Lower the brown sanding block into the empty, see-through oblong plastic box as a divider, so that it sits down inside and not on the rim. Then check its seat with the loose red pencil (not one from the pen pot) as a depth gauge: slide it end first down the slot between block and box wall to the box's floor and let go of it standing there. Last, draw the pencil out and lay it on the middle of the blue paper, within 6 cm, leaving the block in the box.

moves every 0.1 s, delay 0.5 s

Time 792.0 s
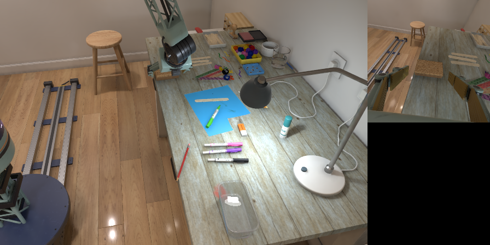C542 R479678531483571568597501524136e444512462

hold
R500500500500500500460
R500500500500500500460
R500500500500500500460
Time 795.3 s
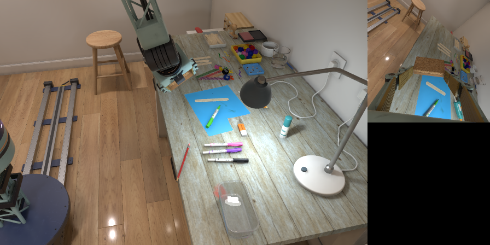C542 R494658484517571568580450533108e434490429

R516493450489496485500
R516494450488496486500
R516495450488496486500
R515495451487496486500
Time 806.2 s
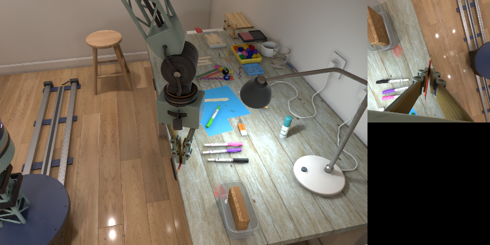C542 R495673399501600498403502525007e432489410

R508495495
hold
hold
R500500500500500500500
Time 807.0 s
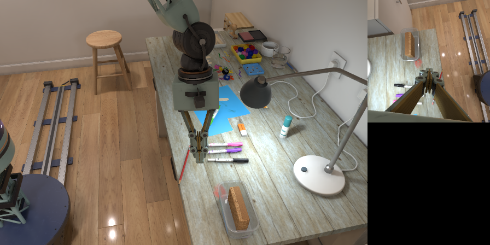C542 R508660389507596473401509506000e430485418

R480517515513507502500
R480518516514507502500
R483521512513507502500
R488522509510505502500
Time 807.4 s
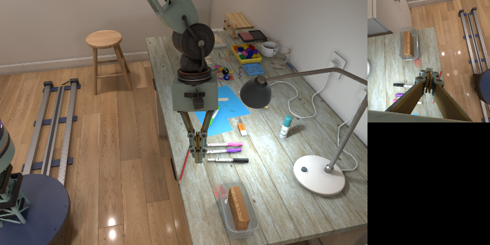C542 R507661389506597476401508508000e430486417

R493524505
R497523502503501501500
R499518501
R500512500
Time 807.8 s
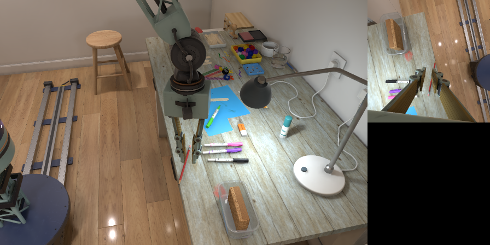C542 R499668395502600490402504518022e430487413

hold
R500501500
hold
hold
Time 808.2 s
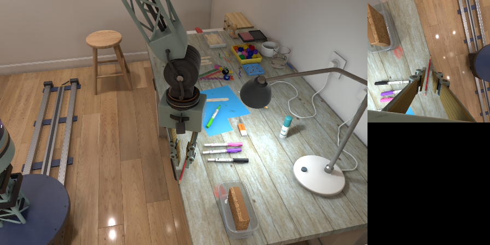C542 R495677398500600499403500523022e434492409

R500502500
R500504500
R500508500
R500511500
R500510500
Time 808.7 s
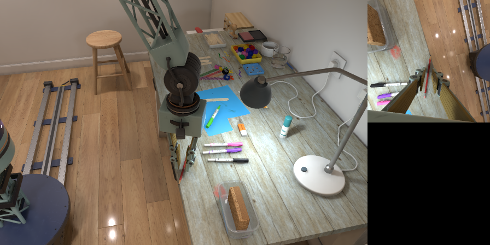C542 R495681398500600500403500523022e435495408

R500506500
R500502500
R500502500
hold
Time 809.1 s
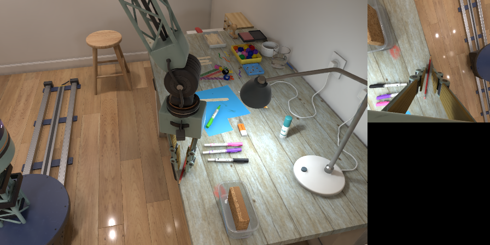C542 R495682398500600500403500523022e436496408

R500500500500500500490
R500500500500500500490
R500500500500500500490
R500500500500500500484
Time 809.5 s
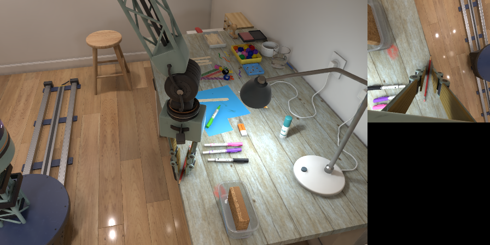C542 R495685398500600500403500523022e438498408

hold
hold
hold
hold
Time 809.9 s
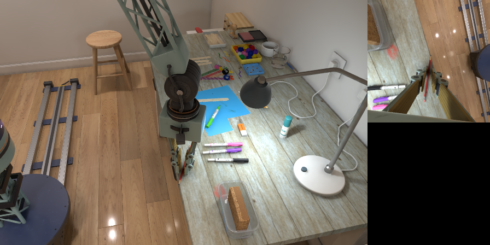C542 R495685398500600500403500523012e438498408

hold
hold
hold
hold
R500495500
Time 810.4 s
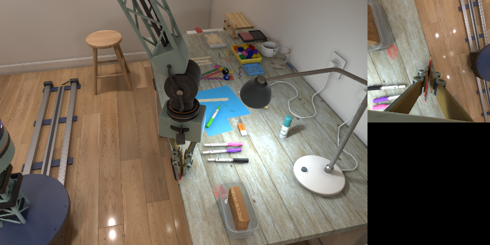C542 R495685398500600500403500523006e438498408

R500488500
R500476499
R501468498499499500500
R505467496497498500500
R511471493494496500500
R518477487491494499500
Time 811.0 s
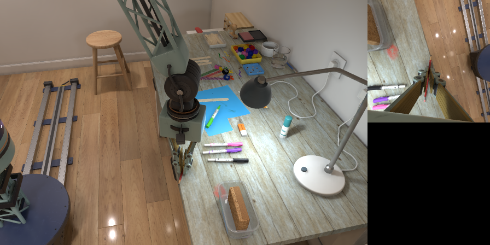C542 R495685398500600500403500523005e437498408

R522480482487492498500
R524483480484491497500
R525482480483490496500
R524481480482490496500
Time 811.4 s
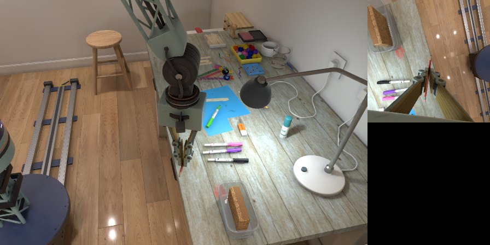C542 R496673397501600498402502522005e432489409

R523482480482489496500
R522483480482489495500
R521483480482490495500
R520483481482490495500
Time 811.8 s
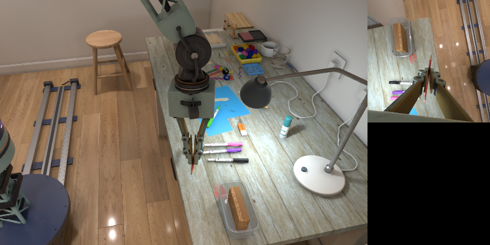C542 R505664390504599483401506510005e430486413

R519485482482489496500
R518486482482489496500
R517487481482490496500
R517488481482490495500
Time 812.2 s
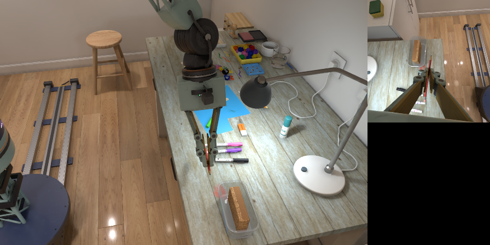C542 R514656382513592463401511493005e430486419

R517489482482489495500
R516490483483489496500
R516491482483489496500
R516492482483490495500
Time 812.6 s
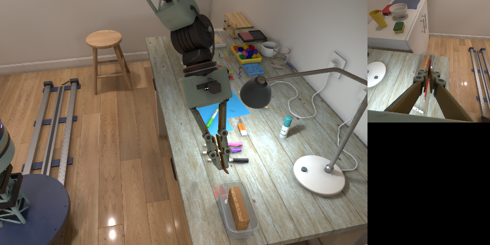C542 R522649373524580445404512475005e431486423

R516494482483490495500
R515496482483489496500
R516497482483489496500
R516498482483489495500
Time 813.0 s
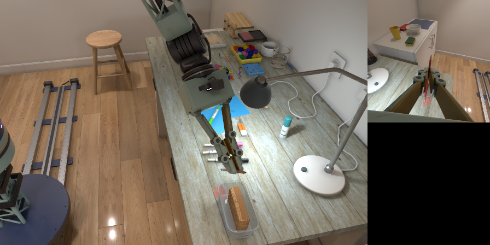C542 R529644365537564433410509458005e434490425

R516500482483489495500
R515501484485490496500
R513503486487491496500
R509502490490494497500
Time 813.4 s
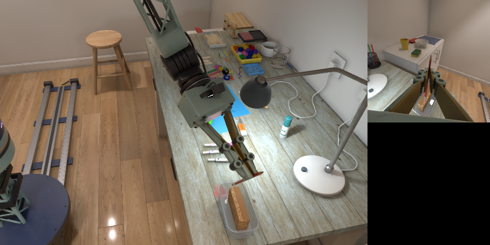C542 R536641358550546427417502444005e438497423

R505503494494496498500
R502502498497498499500
hold
hold
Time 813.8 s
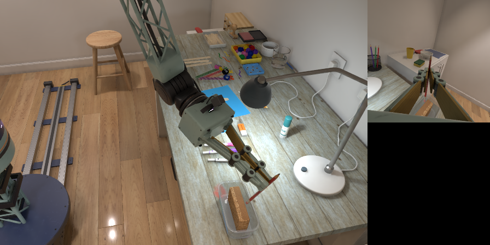C542 R543640350563527427426492433005e444508416

hold
hold
hold
R500502499
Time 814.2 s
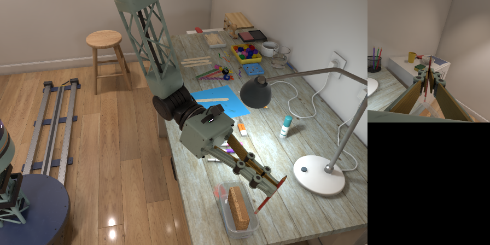C542 R545640347568518429430487429005e447514412

R500506499
R499511500
R498516500
R498520500
R498524500
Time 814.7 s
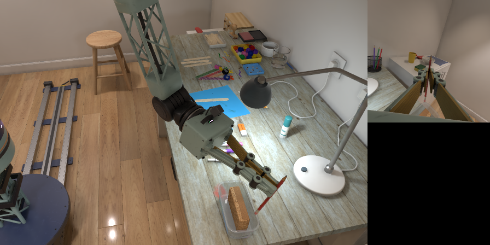C542 R545640347568518429430487429005e447514412

R498526500
R498525500
R498523500
R498518500
